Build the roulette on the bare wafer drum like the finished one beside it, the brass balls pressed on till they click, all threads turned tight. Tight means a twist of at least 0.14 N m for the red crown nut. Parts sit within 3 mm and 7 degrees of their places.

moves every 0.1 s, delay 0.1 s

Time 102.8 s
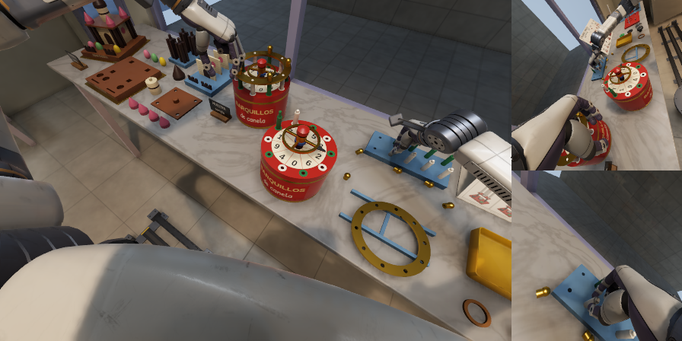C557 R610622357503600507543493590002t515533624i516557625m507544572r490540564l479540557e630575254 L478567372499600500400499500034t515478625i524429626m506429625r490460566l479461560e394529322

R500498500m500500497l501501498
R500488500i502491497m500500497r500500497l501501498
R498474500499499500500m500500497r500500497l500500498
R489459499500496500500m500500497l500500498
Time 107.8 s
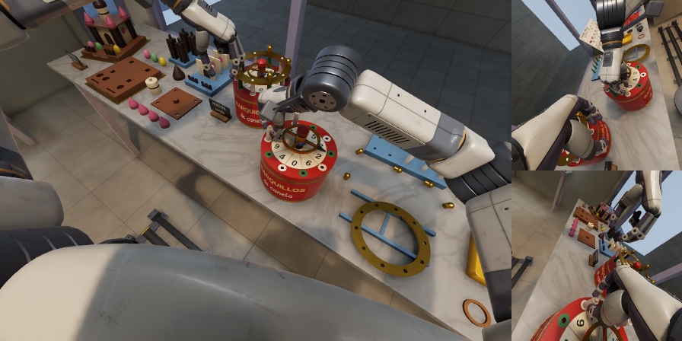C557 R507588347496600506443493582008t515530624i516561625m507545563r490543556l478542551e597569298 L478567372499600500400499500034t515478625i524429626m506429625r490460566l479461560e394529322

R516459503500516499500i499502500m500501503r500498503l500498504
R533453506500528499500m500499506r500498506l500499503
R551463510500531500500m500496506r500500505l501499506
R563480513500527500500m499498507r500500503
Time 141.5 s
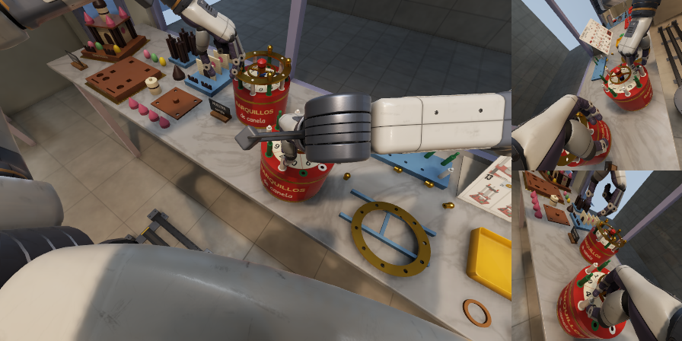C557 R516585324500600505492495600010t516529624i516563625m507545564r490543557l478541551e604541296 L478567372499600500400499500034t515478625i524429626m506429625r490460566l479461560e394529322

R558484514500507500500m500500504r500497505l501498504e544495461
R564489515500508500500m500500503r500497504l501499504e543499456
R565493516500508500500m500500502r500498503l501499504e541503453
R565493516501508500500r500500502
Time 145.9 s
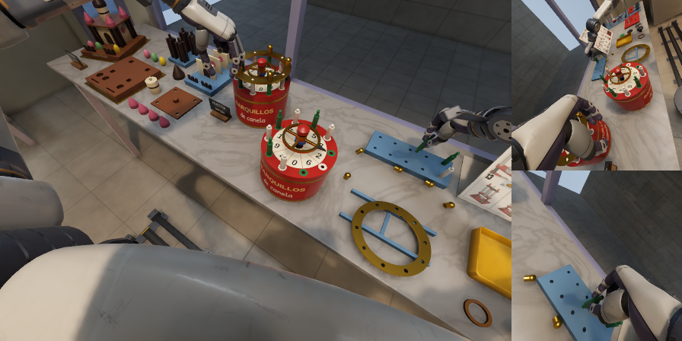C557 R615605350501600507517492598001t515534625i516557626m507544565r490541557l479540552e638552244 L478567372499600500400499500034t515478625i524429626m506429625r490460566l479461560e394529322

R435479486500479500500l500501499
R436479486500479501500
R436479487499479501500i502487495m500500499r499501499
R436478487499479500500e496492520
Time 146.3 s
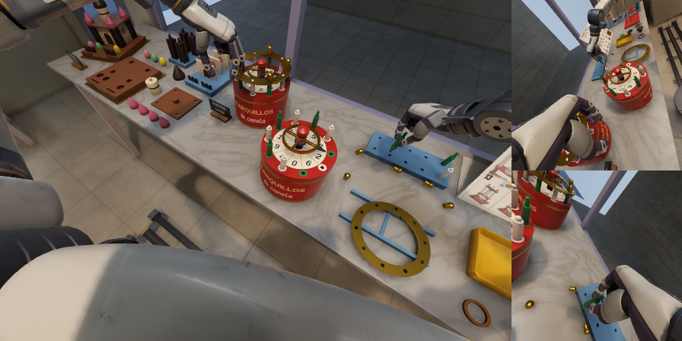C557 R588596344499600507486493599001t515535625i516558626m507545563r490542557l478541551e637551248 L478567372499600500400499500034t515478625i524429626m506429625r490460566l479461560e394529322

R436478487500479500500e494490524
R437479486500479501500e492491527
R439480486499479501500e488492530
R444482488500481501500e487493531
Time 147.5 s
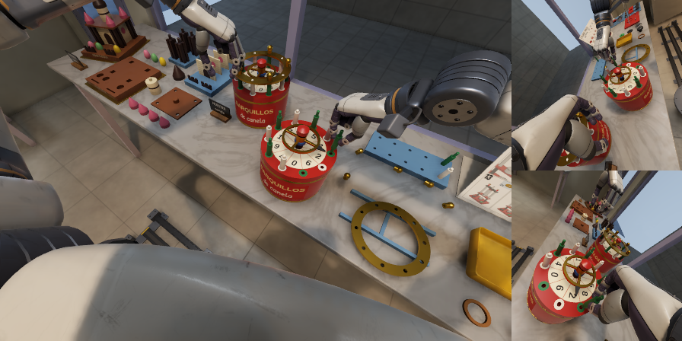C557 R547586335496600506443493582001t515535625i516558626m507545562r490542556l478541551e631547265 L478567372499600500400499500034t515478625i524429626m506429625r490460566l479461560e394529322

R500502498
hold
R500502499
R499503499
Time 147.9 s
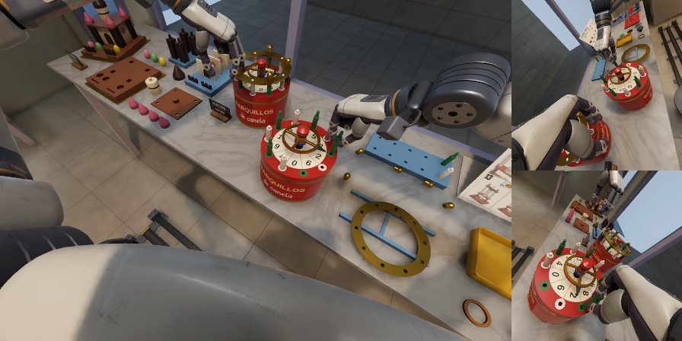C557 R547587335496600506443493582001t515535625i516558626m507545562r490542556l478541551e631548265 L478567372499600500400499500034t515478625i524429626m506429625r490460566l479461560e394529322

R499505500
R500506500
R500506500
R500506500
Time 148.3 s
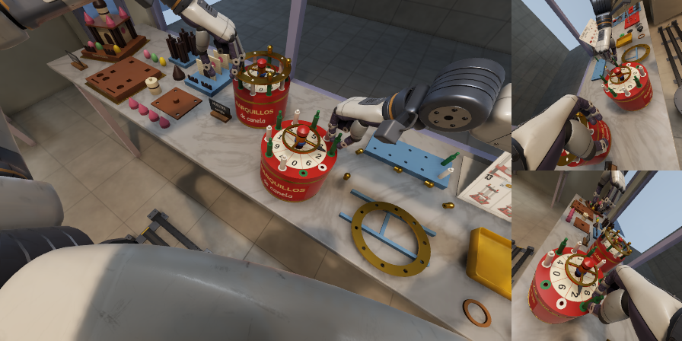C557 R547589335496600506443493582001t515535625i516558626m507545562r490542556l478541551e631549265 L478567372499600500400499500034t515478625i524429626m506429625r490460566l479461560e394529322

R500506500
R500506500
R500505500
hold
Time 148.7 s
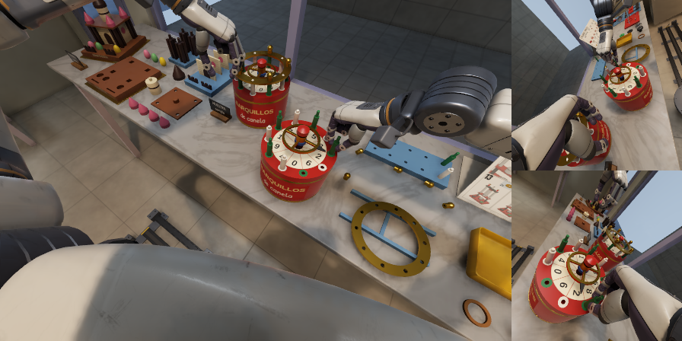C557 R547591335496600506443493582001t515535625i516558626m507545562r490542556l478541551e631550265 L478567372499600500400499500034t515478625i524429626m506429625r490460566l479461560e394529322

hold
R500500500t502510497i502490497
R500499500t501504499i501496499
R500498500t500499500i500501500
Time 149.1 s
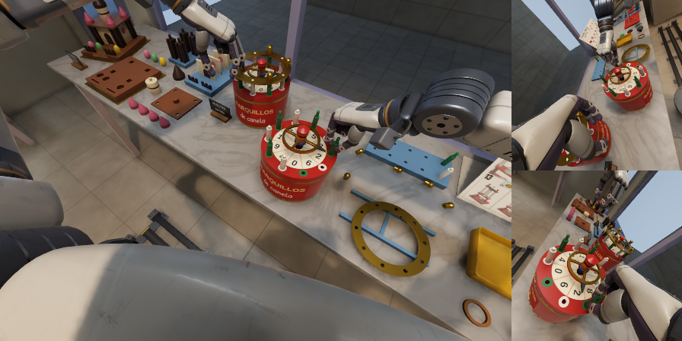C557 R547591335496600506443493582002t515535625i516558626m507545562r490542556l478541551e631550265 L478567372499600500400499500034t515478625i524429626m506429625r490460566l479461560e394529322

R500496500t499497500i499503500
R501487500t500495500i499504500
R505479501500503500500t500495499i499505499m500500502r500498503l501498502
R523482503500515500500t500497500m500499507r500498506l501498505
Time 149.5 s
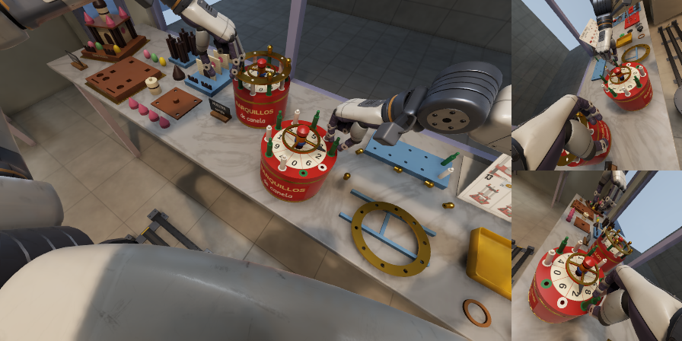C557 R547588335496600506443493582007t515531625i515561626m507545562r490542556l478541551e631549265 L478567372499600500400499500034t515478625i524429626m506429625r490460566l479461560e394529322

R543493505500528500500t500499500i500502500m500499505r500498506l500499504
R558505507500538500500t500501500m499499508r500500503l500499503e510497474
R562512508500541500500r500500502l500500502
R563515508500542500500m499500505r500500502
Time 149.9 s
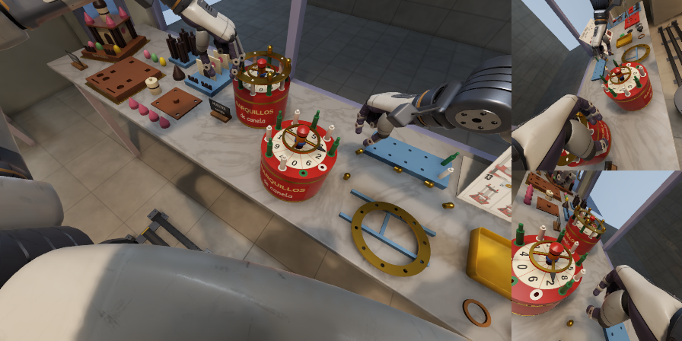C557 R568587338499600507489493599009t515529624i515565626m506543571r490540562l478539556e635547255 L478567372499600500400499500034t515478625i524429626m506429625r490460566l479461560e393529322

R563515508499542499500m500500502l501500502
R564515508499543499500m500500502r500500502
R564515509500543499500r500500502l501500502e501503499
R565516509500543499500r500500502e499502504
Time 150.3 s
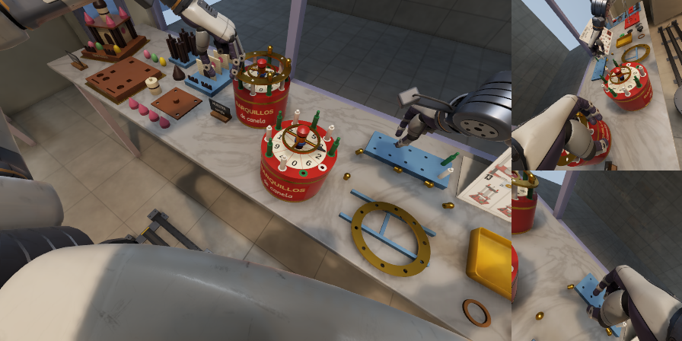C557 R595593341502600506547493588009t515529624i515564626m506543574r490540565l479539558e636549251 L478567372499600500400499500034t515478625i524429626m506429625r490460566l479461560e394529322

R564515509500542499500
R565516509499543499500l500500501
R565516509500543499500
R564515509500543499500e492506521
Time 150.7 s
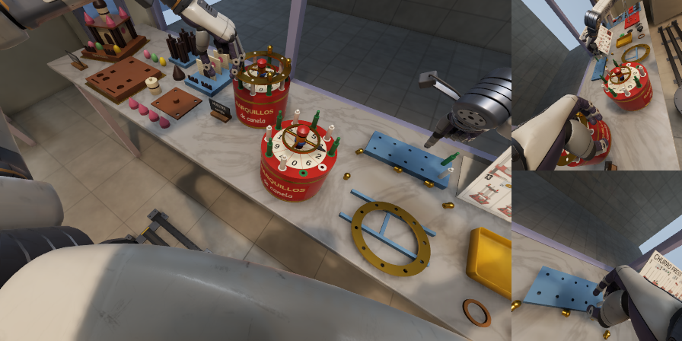C557 R621599344506600503589493546009t515530624i515564626m506543574r490540566l479539560e634551256 L478567372499600500400499500034t515478625i524429626m506429625r490460566l479461560e394529322

R563516509500542499500e489505527
R560518508499540500500e487506529
R553520507499535500500e485509531
R534522505500523499500e488510523
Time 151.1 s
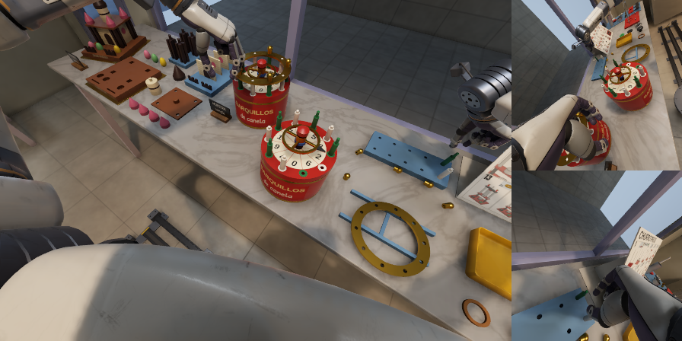C557 R646606347506600499599494492009t515530624i515564626m506543574r490540566l479539560e630554267 L478568372499600500400499500034t515478625i524429626m506429625r490460566l479461560e394529322

R515522503500511499500e493508511
R503515501
hold
hold
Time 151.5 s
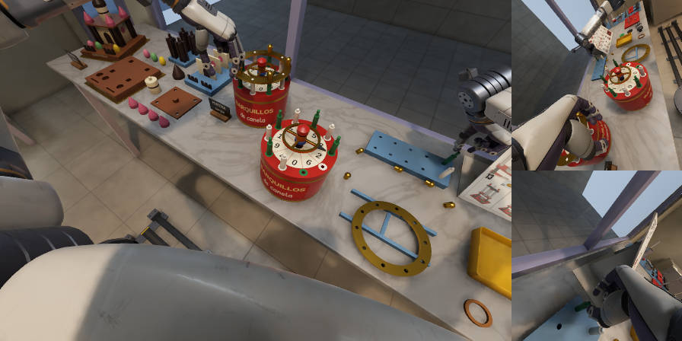C557 R650611347507600499598493482009t515530624i515564626m506543574r490540566l479539560e628555270 L478567372499600500400499500034t515478625i524429626m506429625r490460566l479461560e394529322

hold
R500501500
hold
hold
hold
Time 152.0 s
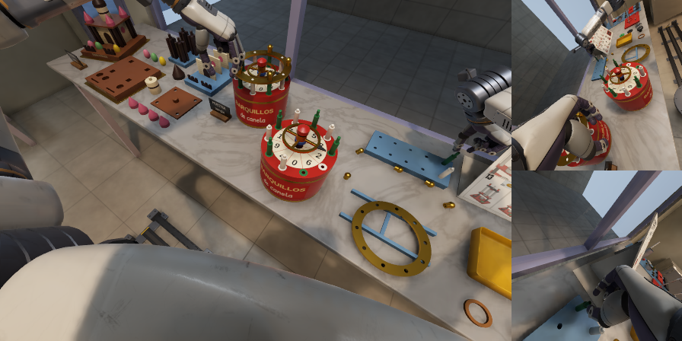C557 R650611347507600499598493482009t515530624i515564626m506543574r490540566l479539560e628556270 L478567372499600500400499500034t515478625i524429626m506429625r490460566l479461560e394529322

R500501500
hold
hold
hold
R500510500
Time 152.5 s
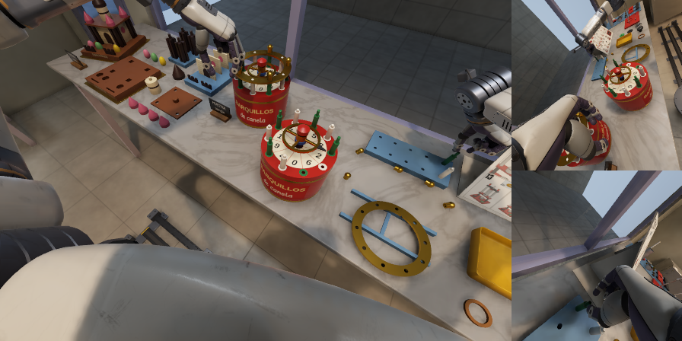C557 R650611347507600498598493482009t515530624i515564626m506543574r490540566l479539560e628556270 L478567372499600500400499500034t515478625i524429626m506429625r490460566l479461560e394529322

R500520501
R500525501
R500521500t500505500i500494500
R500513500
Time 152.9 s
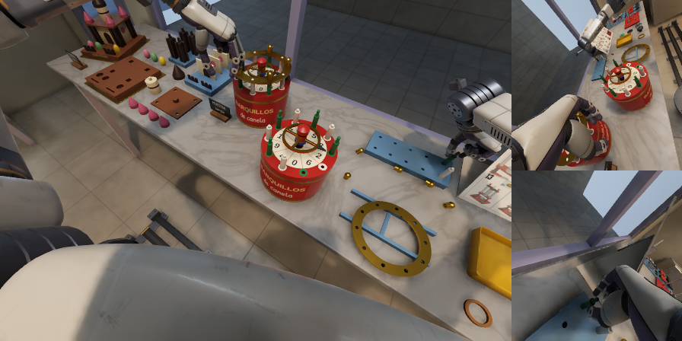C557 R650619348507600498598493482009t515530624i515564626m506543574r490540566l479539560e627558270 L478567372499600500400499500034t515478625i524429626m506429625r490460566l479461560e394529322

Rt500505500i501493500
Rt500502500i501493500
Rt500504499i501495498m500500499
Rt500508497i501491496m500500497r500500497l500500498
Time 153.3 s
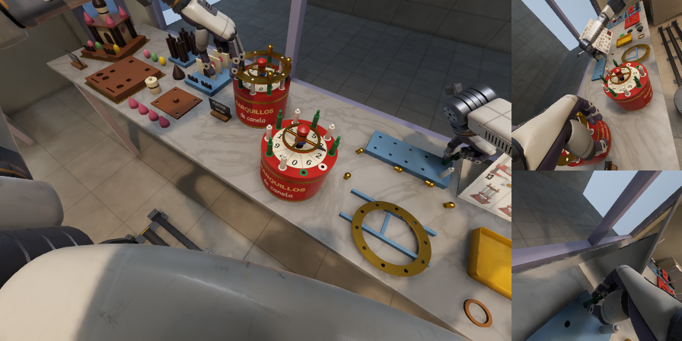C557 R650621348507600499598493482003t515533625i516558627m506543574r490540566l479539560e627560271 L478567372499600500400499500034t515478625i524429626m506429625r490460566l479461560e394529322

Rt501512496i501490496l501500497
Rm500500497r500500497
R500497499t502512497i502490497m500500497r500500497l501501497
R499486499i502489496m500500497r500500497
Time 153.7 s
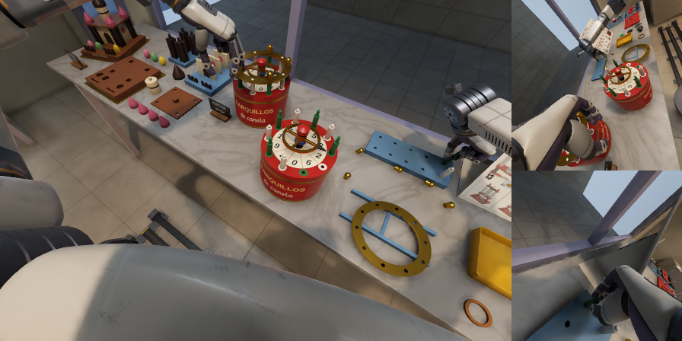C557 R650621348507600498598493482002t515534624i516558626m506544571r490540563l479539556e627560271 L478567372499600500400499500034t515478625i524429626m506429625r490460566l479461560e394529322

R496473499m500500497l500500498
R480461496500497500500i502488496m500500497r500500497l500500498
R463454492500495500500t502512496m500500497l500500498e506481493
R451453489500494500500m500500497r500501497l500501498e505479494
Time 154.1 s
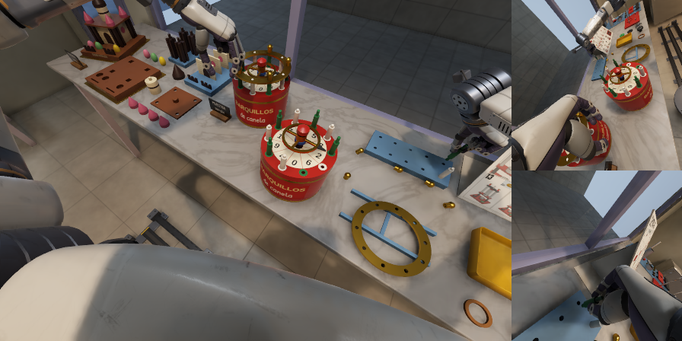C557 R642607346507600499599493486001t515534624i517557626m506544567r490540559l479540554e629555268 L478567372499600500400499500034t515478625i524429626m506429625r490460566l479461560e394529322

R446453488500493500500e503481496
R443459488500492500500m500500497r500501498l500501498e499474502 Le500499500
R440462488500492500500e496462506
R436470486499492500500e490456512
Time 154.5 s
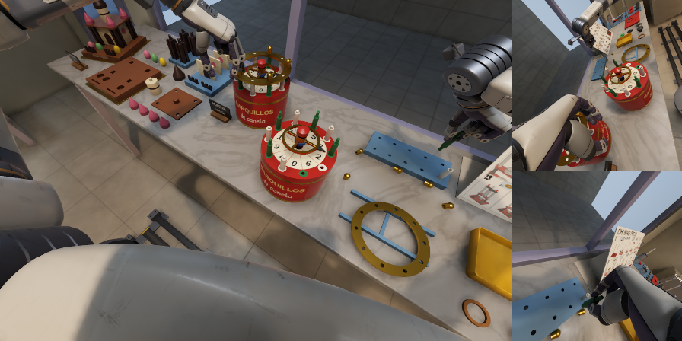C557 R619590341508600501600492496001t515534624i517558626m506544564r490541557l478541551e629544268 L478567372499600500400499500034t515478625i524429626m506429625r490460566l479461560e393529322

R432475485499492501500m500501499r500501499l500501499e485454515
R430484484499493501500e479454519
R429491484499493501500e472452522
R429497484499492500500r499502500e464451525
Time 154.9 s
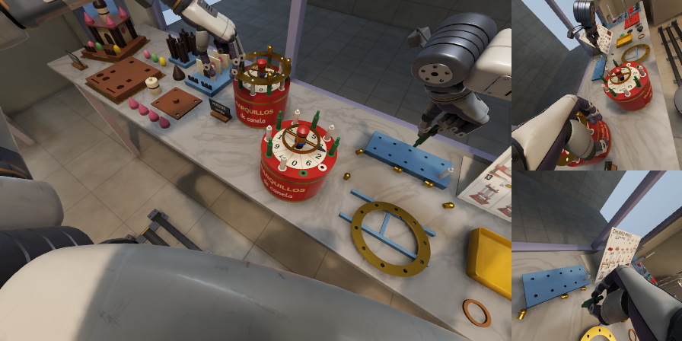C557 R591582335507600501599493507002t515534624i517558626m506545563r490542556l478542551e621525275 L478567372499600500400499500034t515478625i524429626m506429625r490460566l479461560e394529322

R429499484499492500500e456450525
R428500484499492501500e445448524
R428500484499492501500e440455523
R429500484499492501500e443471524
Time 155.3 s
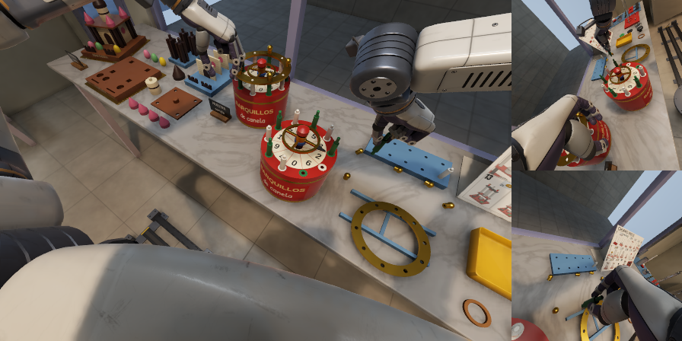C557 R562582328507600502598492519002t515534624i517558626m506545563r489543556l478542551e600505285 L478567372499600500400499500034t515478625i524429626m506429625r490460566l479461560e394529322

R429500484499492501500e440476521
R432501485500491501500e440481517
R436502486500491501500e445490515
R453508489500494501500
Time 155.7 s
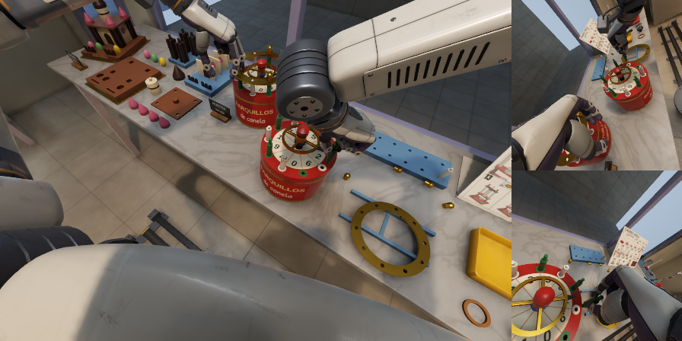C557 R535582322507600503595492531002t515534624i517558626m506545563r489543556l478542551e576498293 L479567372499600500400499500034t515478625i524429626m506429625r490460566l479461560e394529322

R474513494499497501500
R491511499
R498505500
R500501500
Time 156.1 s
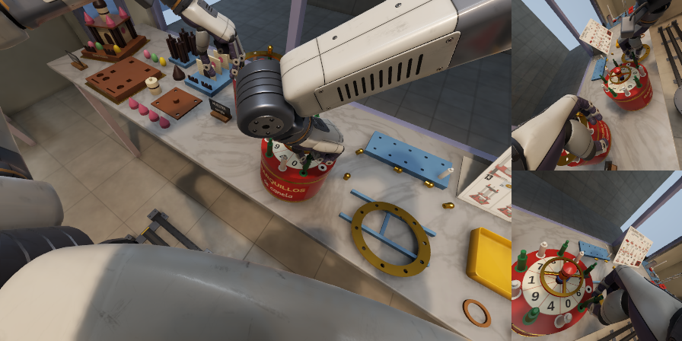C557 R528586320507600502594493533002t515534624i517558626m506545563r489543556l478542551e570500296 L478567372499600500400499500034t515478625i524429626m506429625r490460566l479461560e394529322

hold
Rt503512497
hold
hold
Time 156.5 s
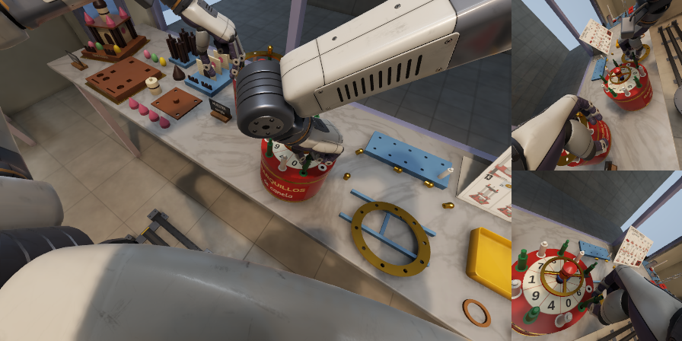C557 R527586320506600502594493533002t516534625i517558626m506545563r489543556l478542551e570500296 L478567372499600500400499500034t515478625i524429626m506429625r490460566l479461560e394529322

R501499501
hold
hold
hold
R500501500500500499500
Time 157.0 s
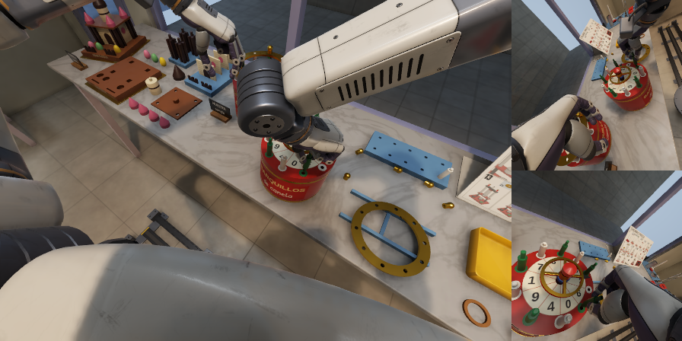C557 R528586321506600502594493533002t517534625i517558626m506545563r489543556l478542551e570500296 L478567372499600500400499500034t515478625i524429626m506429625r490460566l479461560e394529322

R499502499499500497500
R499504499498500497500
R500505500499500498500
R500506500
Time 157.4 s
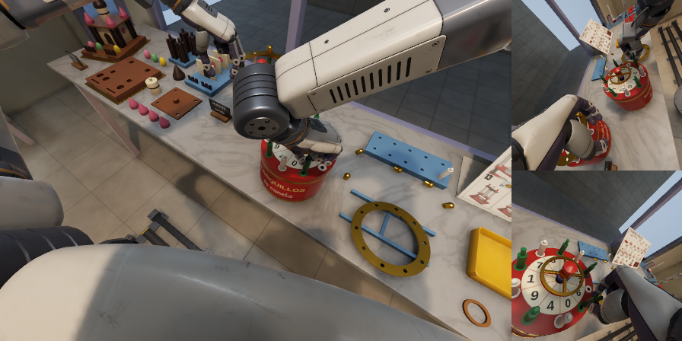C557 R528587320510600500594491533002t517534625i517558626m506545563r489543556l478542551e568501297 L479567372499600500400499500034t515478625i524429626m506429625r490460566l479461560e394529322

R500506500
R500507500
R500499500
R500498500
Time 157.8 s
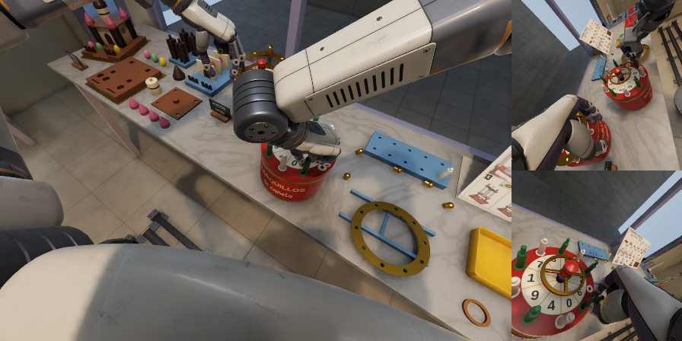C557 R528588321510600501594490533001t517535625i517558626m506545563r489543556l478542551e568501298 L479567372499600500400499500034t515478625i524429626m506429625r490460566l479461560e394529322

hold
hold
hold
hold
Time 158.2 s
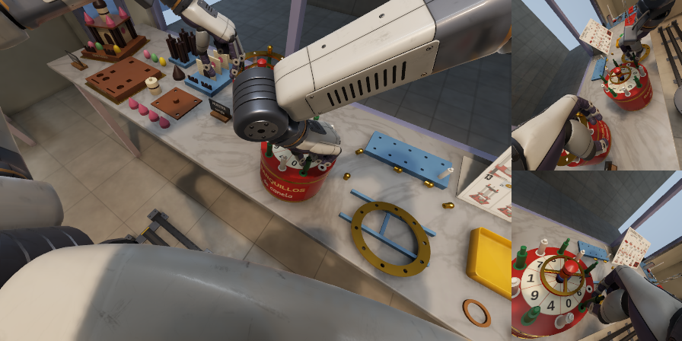C557 R528588321510600501594491533001t517535625i517557626m506545563r489543556l478542551e568501298 L478567372499600500400499500034t515478625i524429626m506429625r490460566l479461560e394529322

R500496500
R500493500
R500494500
hold
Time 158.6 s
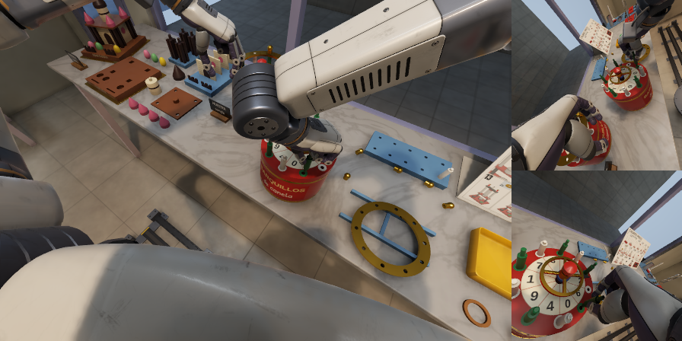C557 R528586320510600501594491534001t517535625i517557626m506545563r489543556l478542551e568500297 L478567372499600500400499500034t515478625i524429626m506429625r490460566l479461560e394529322

Rt500511496
hold
R500500500499500500500
R501501500498500501500
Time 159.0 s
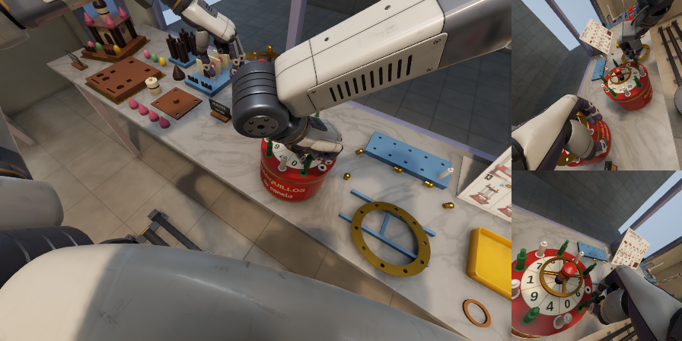C557 R528586320510600500594491534001t516535624i517557626m506545563r489543556l478542551e568500297 L478567372499600500400499500034t515478625i524429626m506429625r490460566l479461560e394529322

R501503500497500503500
R501505501
R500505501
R500506500
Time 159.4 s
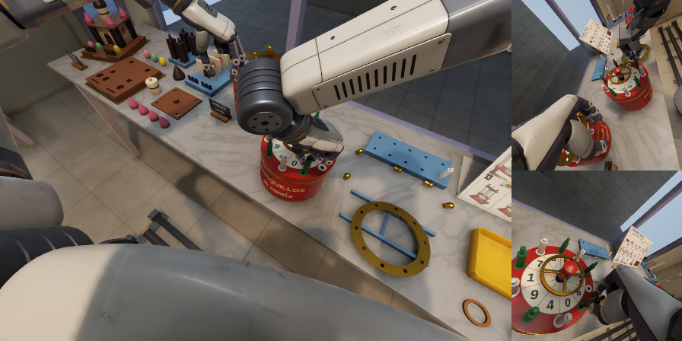C557 R528587321507600497594494534001t516535624i517557626m506545563r489543556l478542551e570502297 L478567372499600500400499500034t515478625i524429626m506429625r490460566l479461560e393529322

R499505499
R500504500
R500503500
R500500500
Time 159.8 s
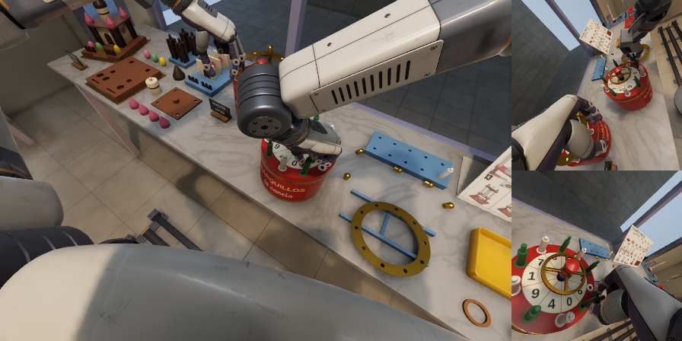C557 R528589321507600498594494534001t516535624i517557626m506545563r489543556l478542551e570502298 L478567372499600500400499500034t515478625i524429626m506429625r490460566l479461560e394529322

hold
hold
hold
hold
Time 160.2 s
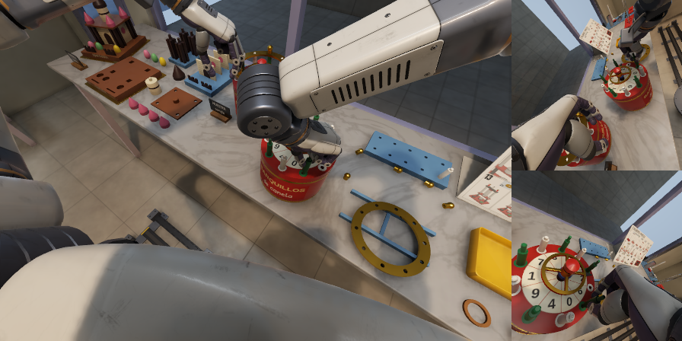C557 R528589320507600498594494534001t516535624i517557626m506545563r489543556l478542551e570502298 L478567372499600500400499500034t515478625i524429626m506429625r490460566l479461560e394529322

hold
R501497500
R501495500
hold
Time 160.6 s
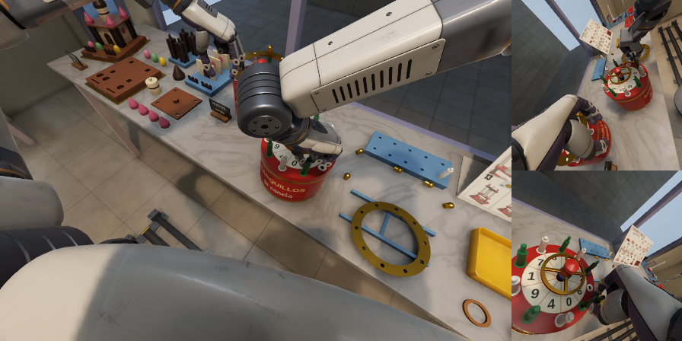C557 R528588320507600498594494534001t516535624i517557626m506545563r489543556l478542551e570502297 L478567372499600500400499500034t515478625i524429626m506429625r490460566l479461560e394529322

R500499500
hold
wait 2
R499502500
R498503500
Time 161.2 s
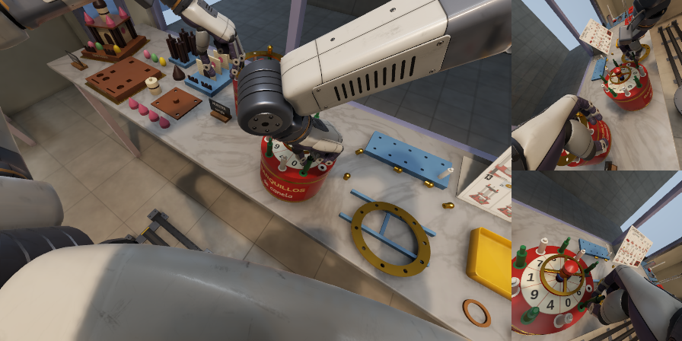C557 R528588320507600498594494534001t516535624i517557626m506545563r489543556l478542551e570502298 L478567372499600500400499500034t515478625i524429626m506429625r490460566l479461560e394529322

R499504500
R500503500
R500503500
R500502500
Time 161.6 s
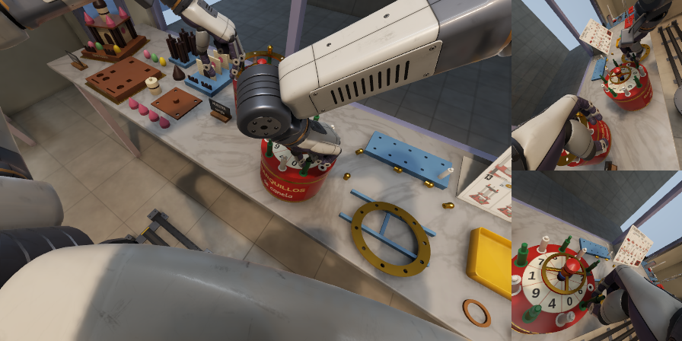C557 R528589320507600498594494534001t516535624i517557626m506545563r489543556l478542551e570502298 L478567372499600500400499500034t515478625i524429626m506429625r490460566l479461560e394529322

R500502500
R500503500
R500505500
R500506500
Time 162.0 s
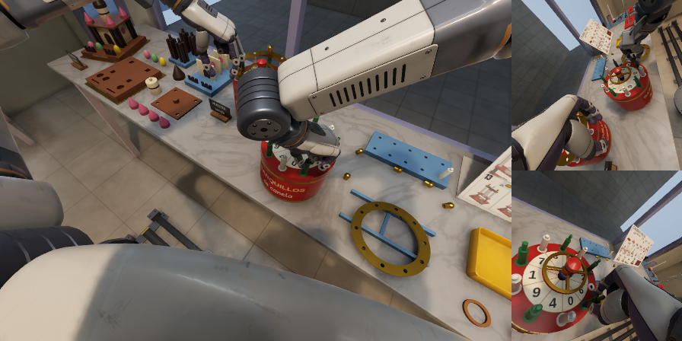C557 R528590320507600498594494534001t516535624i517557626m506545563r489543556l478542551e570503298 L478567372499600500400499500034t515478625i524429626m506429625r490460566l479461560e394529322

R500506500
R500506500
R500505500
hold
